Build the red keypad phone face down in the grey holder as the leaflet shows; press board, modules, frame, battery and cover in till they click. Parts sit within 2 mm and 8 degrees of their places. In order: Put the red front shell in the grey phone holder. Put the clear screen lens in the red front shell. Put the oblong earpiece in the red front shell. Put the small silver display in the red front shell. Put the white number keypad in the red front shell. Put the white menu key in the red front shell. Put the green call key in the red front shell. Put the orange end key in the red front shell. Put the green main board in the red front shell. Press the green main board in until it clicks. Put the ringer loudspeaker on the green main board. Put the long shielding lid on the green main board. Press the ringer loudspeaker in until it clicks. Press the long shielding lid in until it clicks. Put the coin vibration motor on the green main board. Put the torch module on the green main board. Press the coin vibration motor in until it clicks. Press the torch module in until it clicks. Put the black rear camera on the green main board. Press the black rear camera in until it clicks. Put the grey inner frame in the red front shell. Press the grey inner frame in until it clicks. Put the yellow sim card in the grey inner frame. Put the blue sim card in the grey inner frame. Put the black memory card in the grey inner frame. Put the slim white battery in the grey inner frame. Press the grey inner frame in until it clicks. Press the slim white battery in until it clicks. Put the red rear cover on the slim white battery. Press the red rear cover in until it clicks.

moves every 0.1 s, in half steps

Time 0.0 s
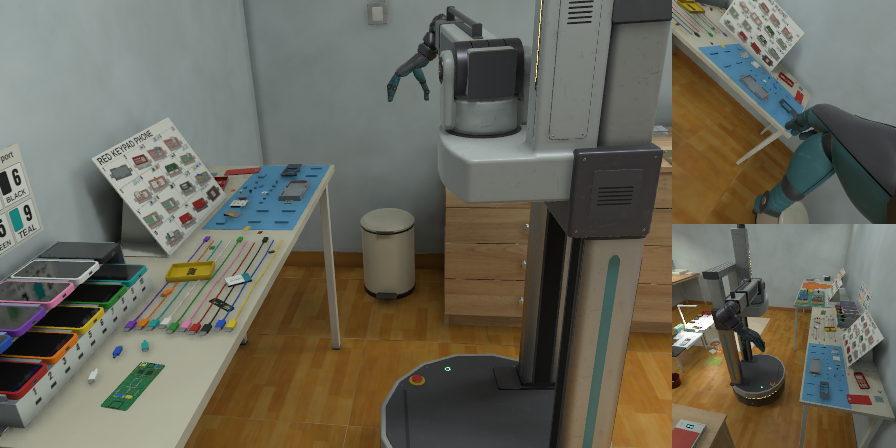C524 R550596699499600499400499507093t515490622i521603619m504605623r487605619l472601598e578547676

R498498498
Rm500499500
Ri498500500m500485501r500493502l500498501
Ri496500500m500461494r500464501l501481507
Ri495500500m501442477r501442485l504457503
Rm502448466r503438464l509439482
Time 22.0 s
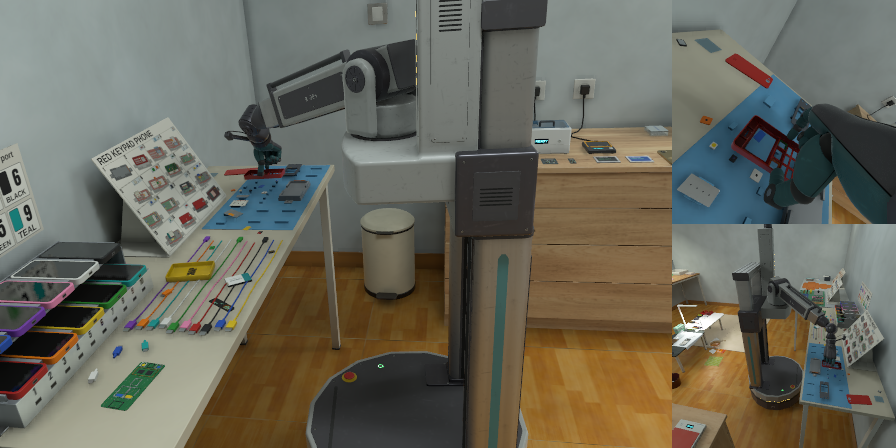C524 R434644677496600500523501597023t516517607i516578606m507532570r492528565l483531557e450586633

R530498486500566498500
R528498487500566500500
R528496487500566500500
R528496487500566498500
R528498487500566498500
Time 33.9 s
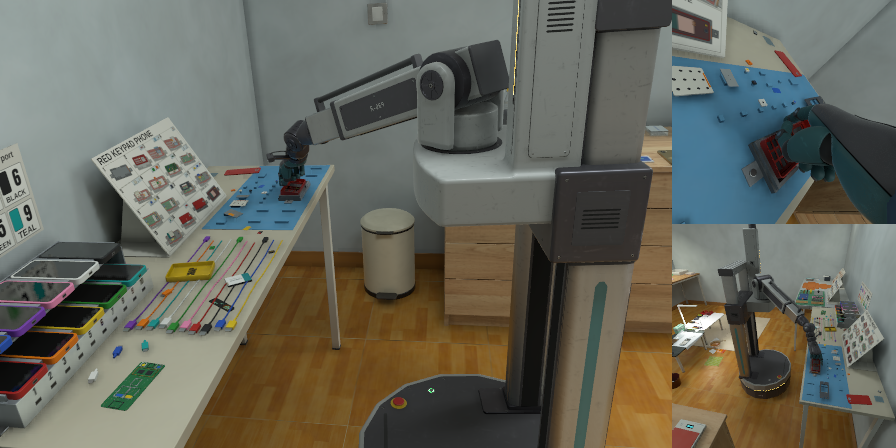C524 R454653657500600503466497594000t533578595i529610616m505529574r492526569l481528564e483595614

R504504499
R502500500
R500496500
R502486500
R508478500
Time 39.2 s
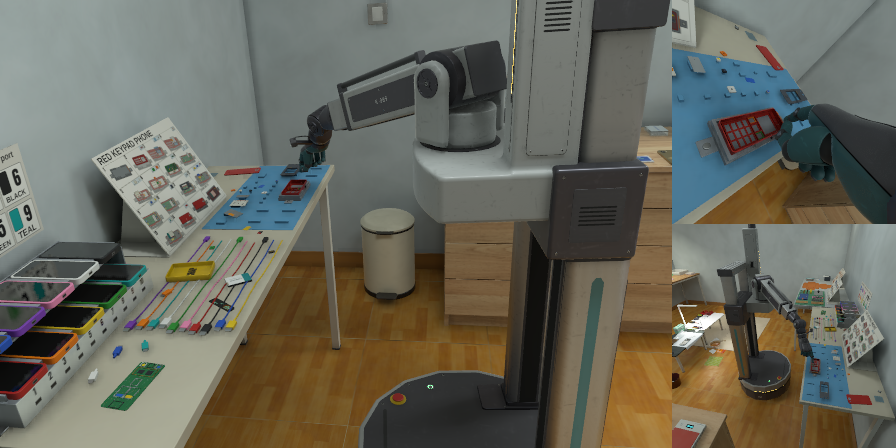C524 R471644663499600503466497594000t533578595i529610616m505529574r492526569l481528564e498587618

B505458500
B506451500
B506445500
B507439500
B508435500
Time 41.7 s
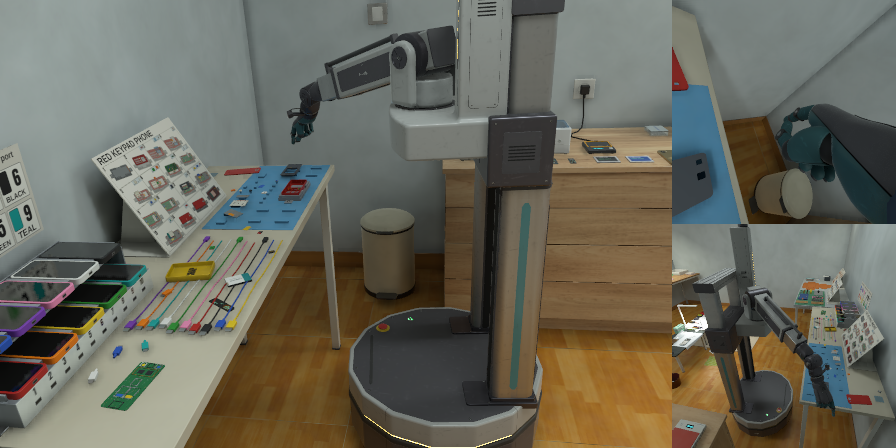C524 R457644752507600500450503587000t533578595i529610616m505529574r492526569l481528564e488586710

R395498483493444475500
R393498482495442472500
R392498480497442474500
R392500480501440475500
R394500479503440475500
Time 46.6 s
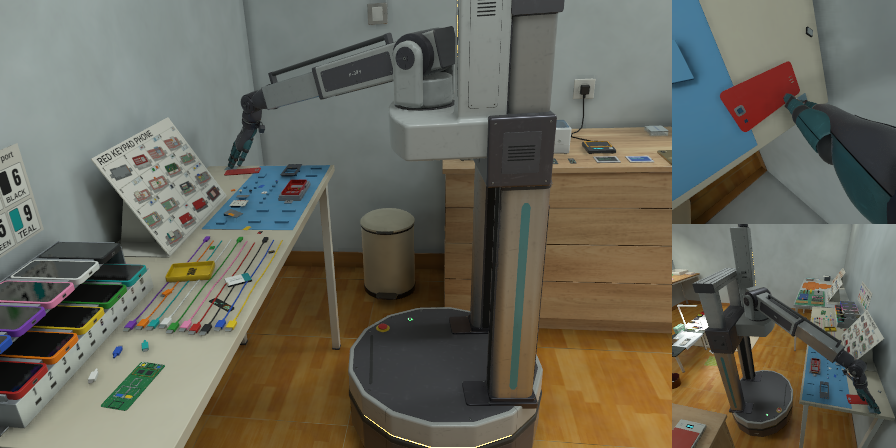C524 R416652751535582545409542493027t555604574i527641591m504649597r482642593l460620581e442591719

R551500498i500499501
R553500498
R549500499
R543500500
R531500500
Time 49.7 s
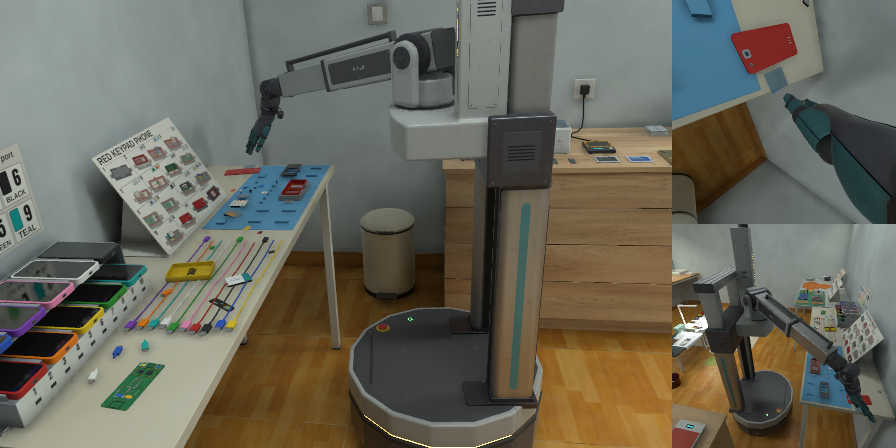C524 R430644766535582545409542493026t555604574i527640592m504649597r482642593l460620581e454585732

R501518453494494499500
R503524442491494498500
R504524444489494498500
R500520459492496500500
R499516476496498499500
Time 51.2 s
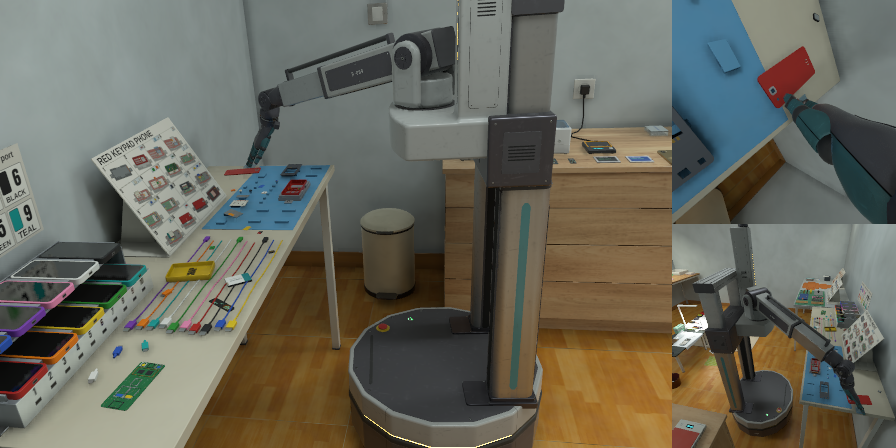C524 R432652749540585533409542502027t555604574i527640592m504651596r482642593l460620581e454590720

Rm500499501
hold
hold
R498498500
Rm500498502
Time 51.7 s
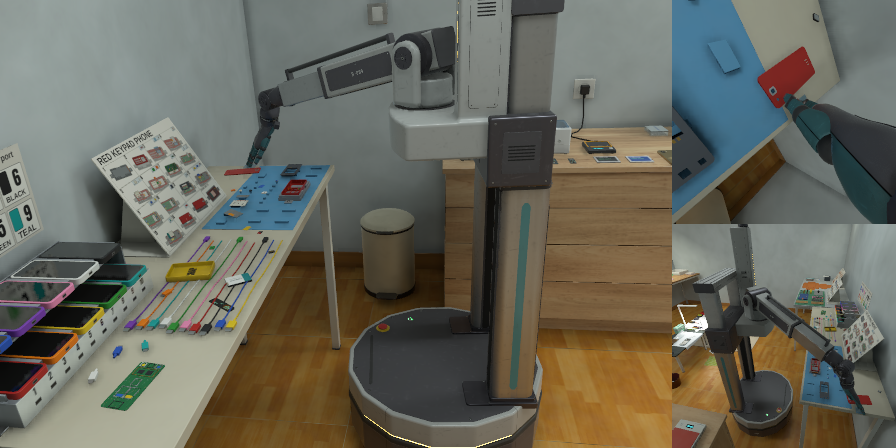C524 R432652749540585533409542502027t555604574i527640592m504650596r482642593l460620581e454590720

hold
R500498498m500500501
R500496500
R499488506
R499478516
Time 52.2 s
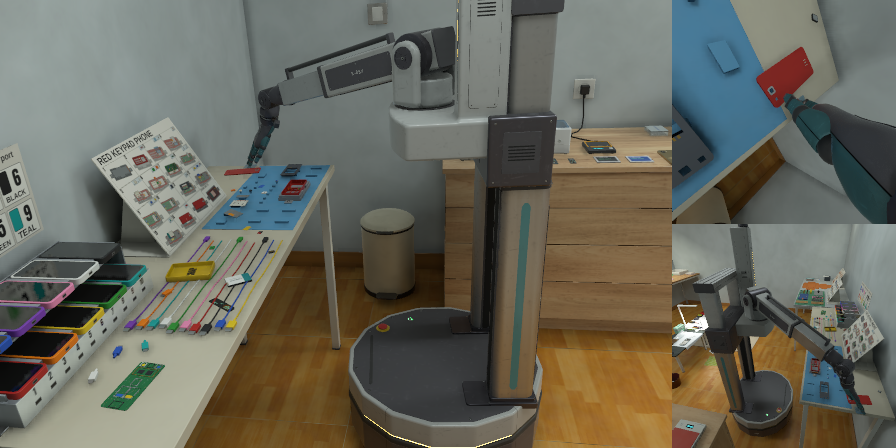C524 R432651750541585533409542502026t555604574i527640592m504650597r482642593l460620581e454589720

R500476543m500501499
R501478567m500500499
R500480565
R499486549
R501492524
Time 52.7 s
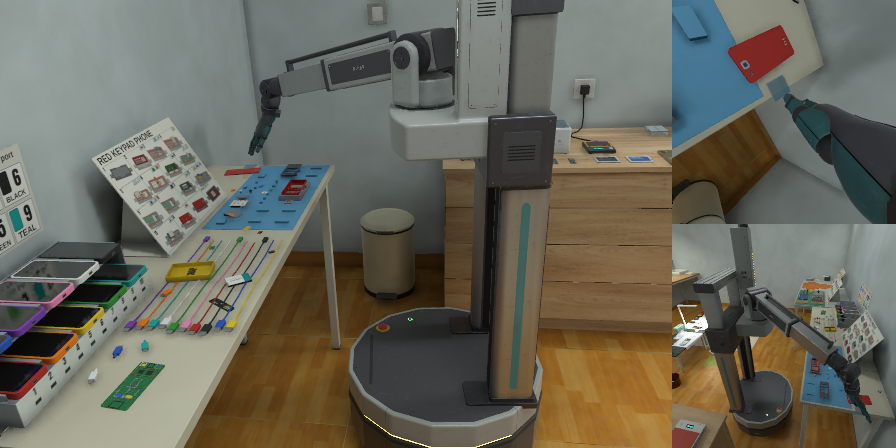C524 R433645764541585532409542502026t555604574i527640592m504650597r482642593l460620581e454584733

R499496506
hold
hold
Rt503498501i500499502m500500501
Rt518482511i499491510m501494507r500496505l500499501
Rt521454529i498482517m501480517r502459525l501486513
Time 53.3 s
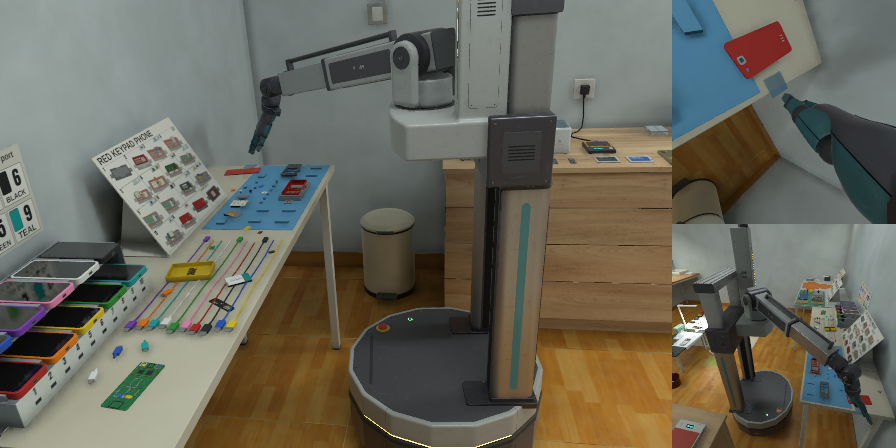C524 R433645765541585533409542502028t560600577i527638595m504649598r482641593l460620581e454584734

Rt501426543i498474521m502465523r506412515l510446520
Rt459411540i498475517m501463519r508402485l518422501
Rt446428522i499480510m501474510r507429462l519430478
Rt453460506i499489505l518463470
Rt475479497
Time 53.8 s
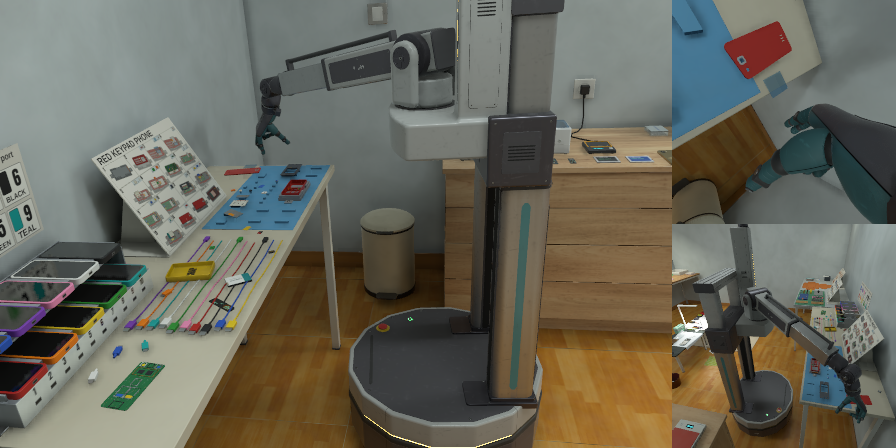C524 R433645765541585533409542502092t526499625i524605618m506607623r491533584l480535579e454584734

Rt489491497r500499497l501498494
Rt495498497i500496501m500496500r500499497l502499497
Rt498505499i500494502m500492500r500499498
Rt499509499i500491502m500489500
Rt500510500i500492502m500489500
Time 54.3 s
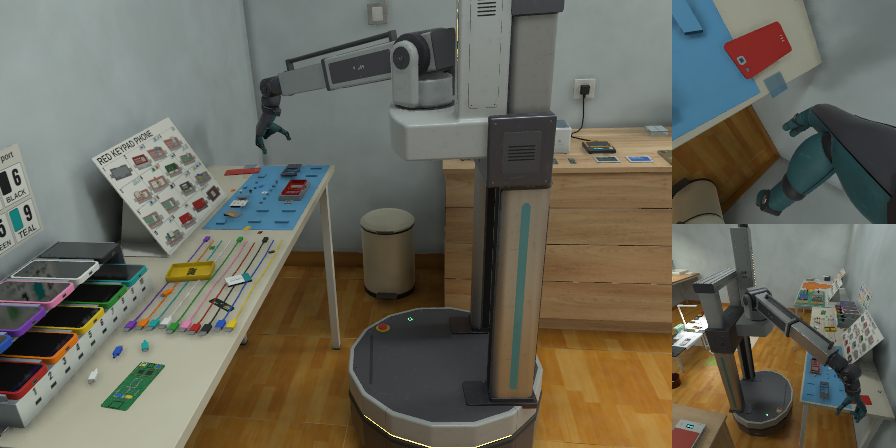C524 R433645765541585533409542502087t515496622i524598621m506599623r491531578l481532571e454584734

Rt500511500i500492502m500489500
Rt500511500i500493501m500489500
Rt500510500i500491501m500489500
Rt500508500i500490500m500489500 B500499500
Rt500506500i500492500m500495500 B502491500
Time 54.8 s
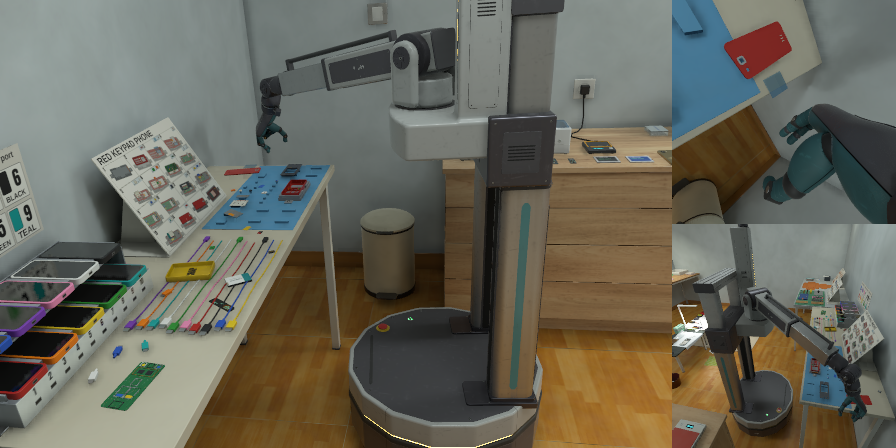C524 R433645765541585533409542502057t515512622i524585623m506582623r491531578l481532571e454584734

Rt500505500i500493500m500495500 B504478500
Rt500505500i500494500m500497500 B507464500
Rt500497500i500497500r500500499l501500499 B509453500
R497502505t500502499i500494500m500495499r500499497l501500497 B510447499
Rt500498500i500499500m500499500r500500499l501501500 B510447499
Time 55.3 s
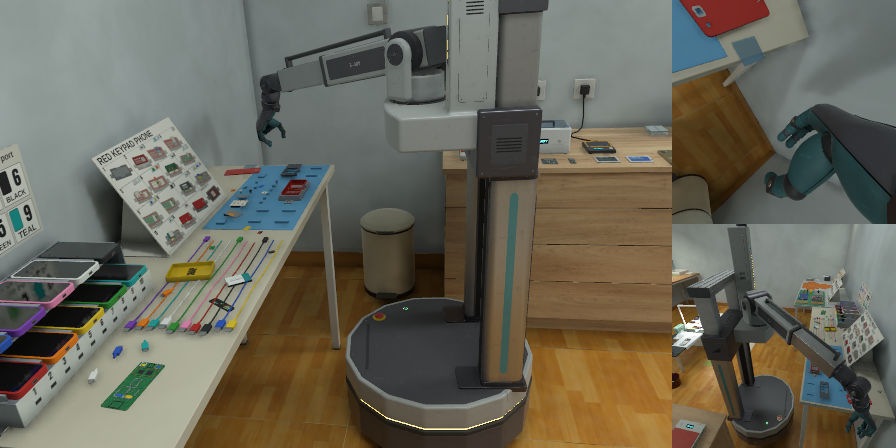C524 R430645786541585533409542502046t515515622i524576623m506576623r491531578l482532570e451584755

Rt500503500 B509452500
Rt500499500i500501500r500501501 B507462500
Rt500505499i500498500m500498500r500500499l501500500 B505475500
Rt500501500i500500501m500501500r500499500l500500501 B502489500
Rt500501500i500501500m500499500r500499500
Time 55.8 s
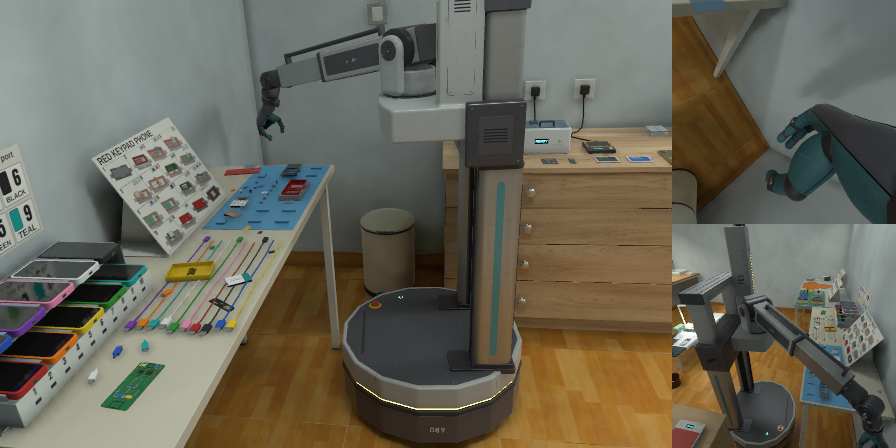C524 R428645804541585532409542502041t515519621i524575623m506574623r491531578l482532570e449584772

Rt500500501m500502500
hold
Rt500501500
hold
Rr500500499
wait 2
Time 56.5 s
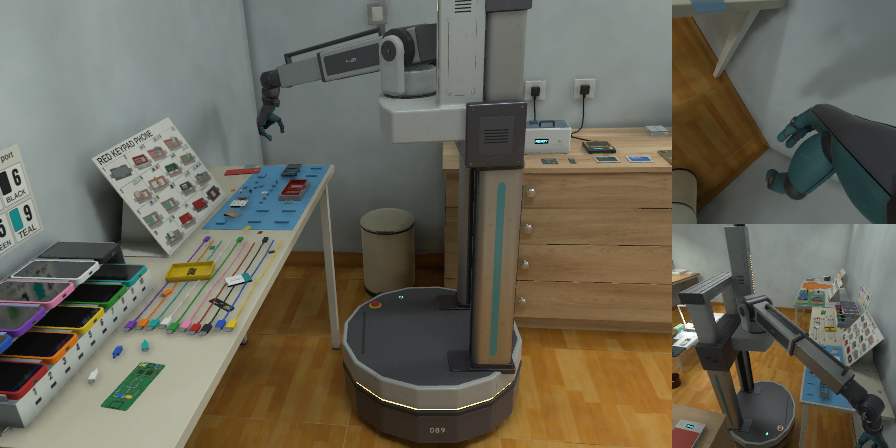C524 R428644803541585533409542502042t515519622i524576623m506576623r491531578l481532571e449584772

R489500476496486509500
R480500451492472520500
R477502433489464527500
R471504424485458529500
R471504420479454528500
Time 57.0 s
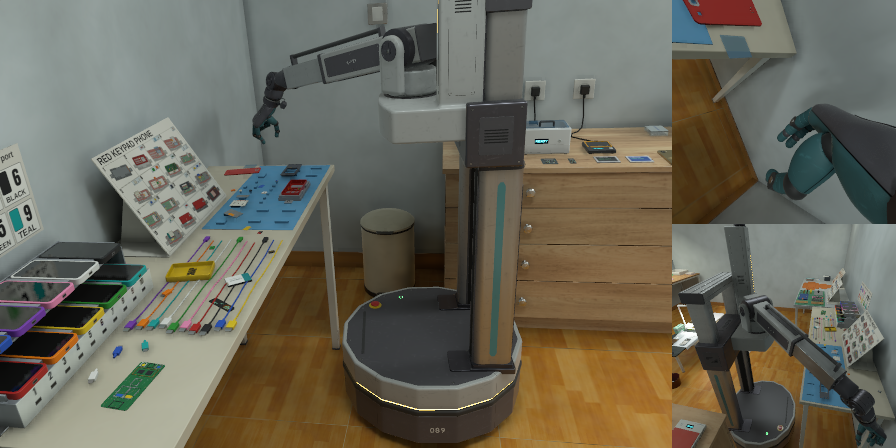C524 R422645790516593533406525475042t515519622i524576623m506576623r491531578l481532571e456585766

R469504422477452527500
R467504425474452525500
R468504427472452522500
R468506429469452518500
R468508429467452517500
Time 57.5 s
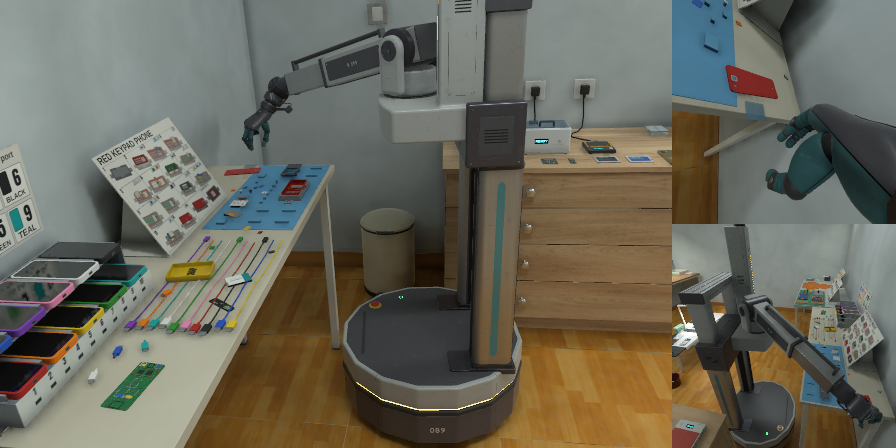C524 R413646768485598510425495434042t515519622i524576623m506576623r491531578l481532571e455591767

R469512435468456514500
R471520442471460510500
R481530465483476505500
R491534487492490501500
R499522496
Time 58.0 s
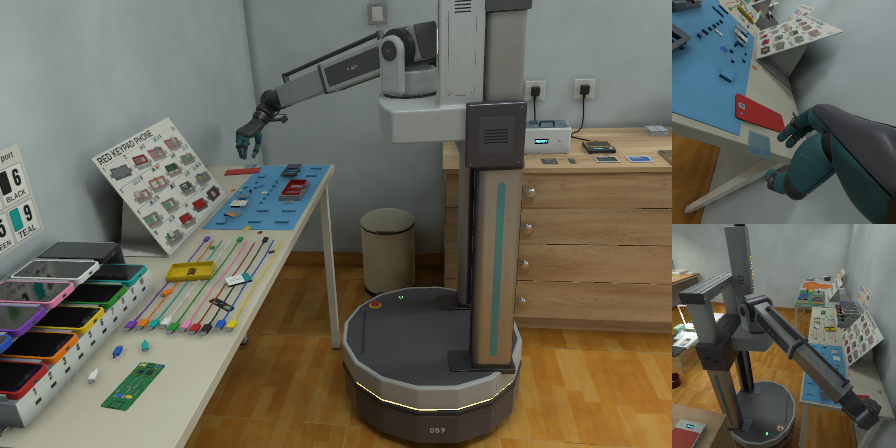C524 R407651756478596486447476419042t515519622i524576623m506576623r491531578l481532571e446602771

hold
hold
R498500500
hold
R499502496492500501500
R499504494483498505500
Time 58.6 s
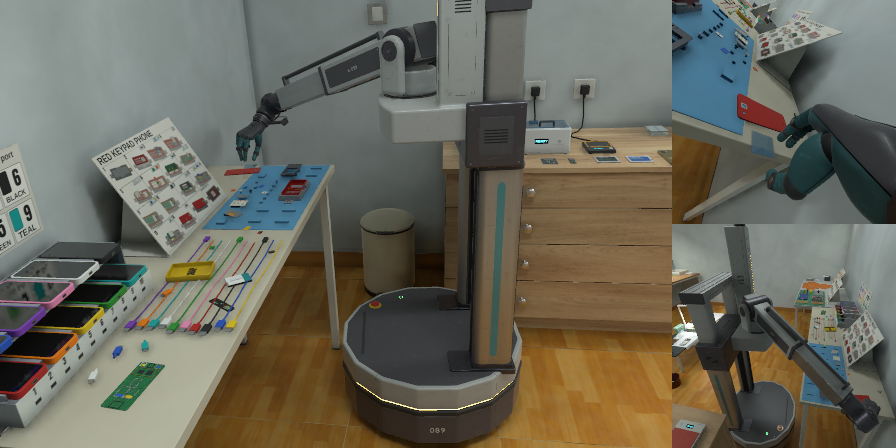C524 R407653755477596481448472420042t515519622i524576623m506576623r491531578l481532571e446604772

R499504492475498507500
R498504490471498508500
R498506490471496510500
R499508492475496509500
R499518492482498503500
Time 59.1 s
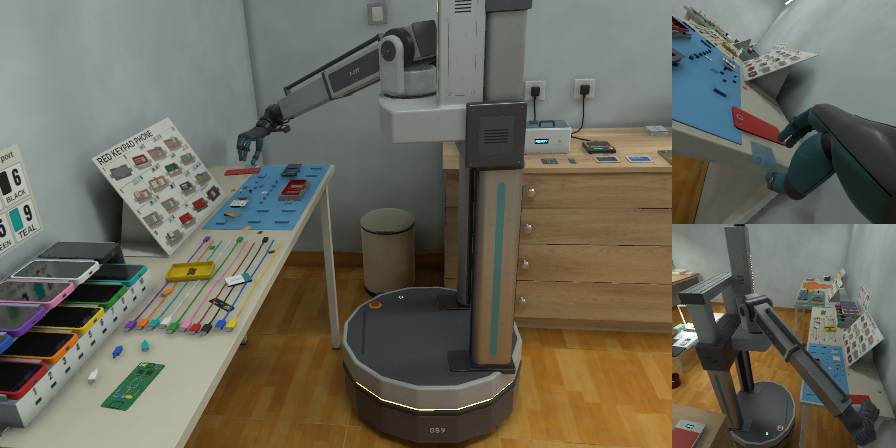C524 R407654752471586458453449428042t515519622i524576623m506576623r491531578l481532571e447614778

R500526492490500502500
R498522488
R497514484
R497508482
R497502482
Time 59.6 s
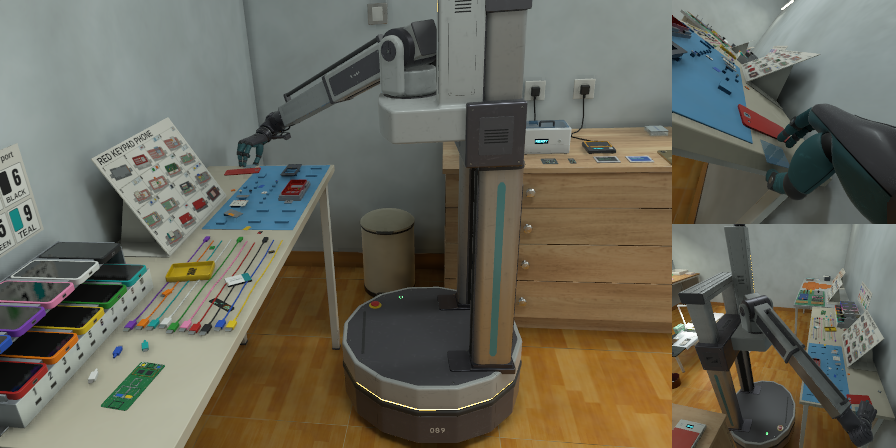C524 R407658748470585456453447429042t515519622i524576623m506576623r491531578l481532571e447621776

R496494489
R497488496t500501500i500499500m500499500
R500488500t500505499r500500499l501500499
R500490500500498500500t500506499i500498500m500498500r500499496l502499497
R500490500506492497500t501506499i500498500m500498500l502499496
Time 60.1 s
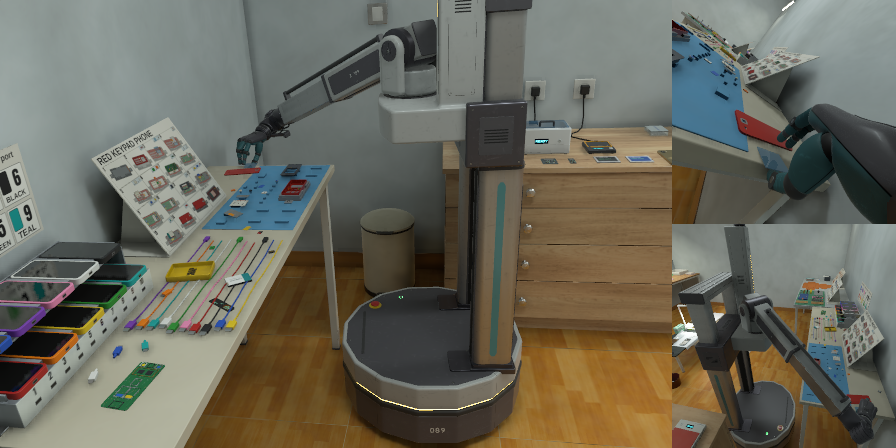C524 R407656748471585456454448428039t514521621i524575623m506575623r491531576l482532569e447618775

R500492498509486496500r500499496l502499496
R499492496511484496500t501505500i500498500m500498500r500499496l501499496
R501492496513484493500r500499496l501500497
R502494498513484493500t501505500i500498500m500498500r500499496l501500498
R502494498511484496500i500498500m500498500r500500496l501501498
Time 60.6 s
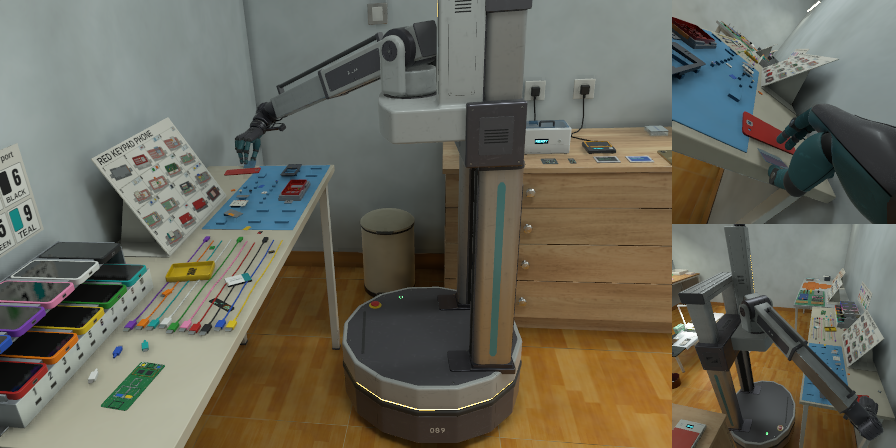C524 R408654747481591463463459417031t515526621i524572623m506572623r492529572l483531563e441612774

R499492496511484496500t500503499i500498500m500497499r500500497
R499494494513484493500i500498500m500498500r500500497
R499496494513484493500t500498500i500501500m500500501r500502508l499501509
R499494496511484496500t500501501i500497500m500497501
R499494496511484496500i500494500m500496500
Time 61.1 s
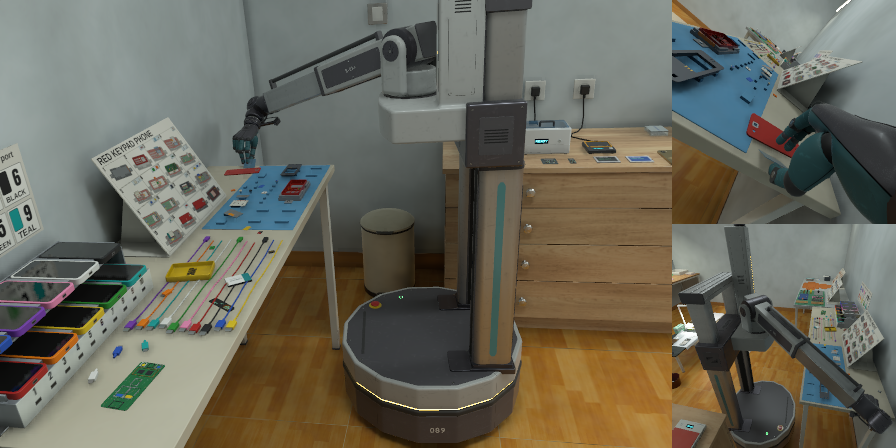C524 R408652746490595472475470408027t515527621i524570623m506569623r492531577l482532569e434606772

R499496494513484493500i500491500m500495500
R498496490513484493500t500503500i500496500m500495500
R498496490511484496500t499504500i500496500m500495500
R499496494
Rt500504500
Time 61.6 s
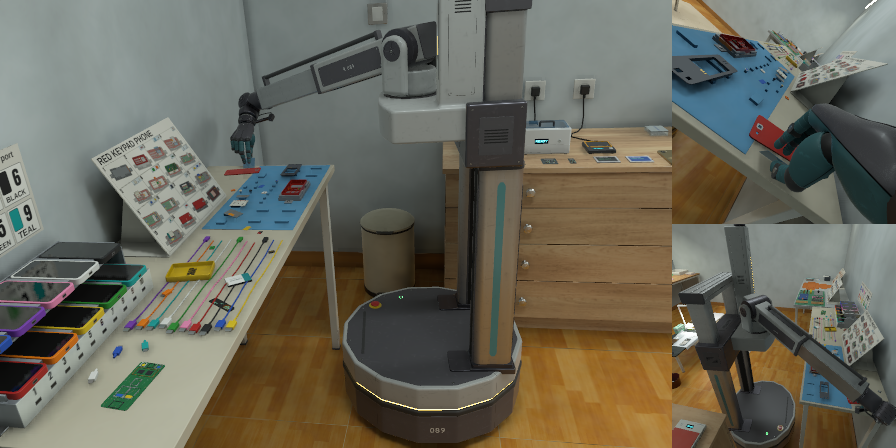C524 R408652745497598479486479403015t515532622i524562623m506562623r492531579l482532570e429601767

Rt500503499m500498499r500500498l500500499
Rt500500501i500499500m500499500r500500499l500501500
Rt500502500i500496499m500496500
Rt500503501i500495499
Rt500505500m500496500
